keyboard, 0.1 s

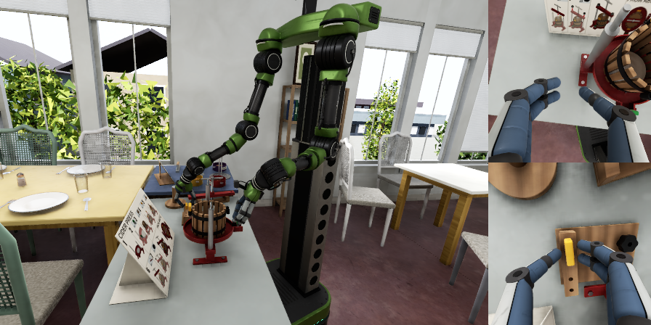R -287 594 1228, 7 98 16, 97 -10 23, 24, tips 0 -21 146, 12 20 147, -12 19 146. L -5 444 827, -47 87 -16, -22 5 97, 27, tips 0 23 145, 12 -22 147, -12 -21 146. Base. Camera 1386, 1 27 96, 100 -5 0

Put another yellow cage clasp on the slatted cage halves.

R> x1 thumb 0 3 0 index 0 -3 0 middle 0 -2 0
